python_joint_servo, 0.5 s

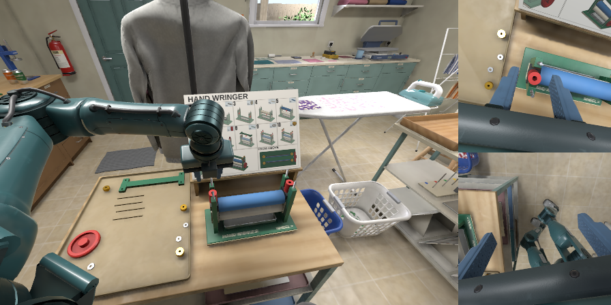R joints 119 72 -91 122 -68 107 -83, 336 -300 355, 0 0 -100, -69 -72 0, 110. L joints 96 51 -92 125 74 -96 -74, 423 213 240, 31 19 -93, 54 -84 0, 42. Torso joints 437. Base. Head 21 36. Camera 110 31 579, 75 29 -59, 36 -93 0
right.servo_j([2.081, 1.251, -1.597, 2.124, -1.182, 1.870, -1.446])
right.gripper.move(0.110)
left.servo_j([1.681, 0.888, -1.613, 2.190, 1.298, -1.670, -1.285])
left.gripper.move(0.042)
torso.move(0.437)
base.move(0.000, 0.000, 0.000)
head.move(0.373, 0.637)

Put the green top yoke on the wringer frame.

right.servo_j([2.086, 1.246, -1.593, 2.117, -1.175, 1.877, -1.445])
left.servo_j([1.665, 1.093, -1.645, 1.889, 1.405, -1.647, -1.197])
left.gripper.move(0.048)
torso.move(0.433)
